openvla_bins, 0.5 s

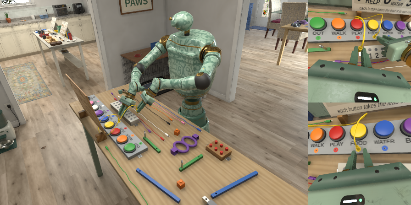R -226 79 1413, -45 89 -6, -71 -32 63, 21. L -101 46 1323, -61 77 18, -34 -46 82, 11. Base. Camera 836, -6 -86 -50

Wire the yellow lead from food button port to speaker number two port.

115 58 155 128 128 128 48 96 109 168 126 117 121 0 128 128 128
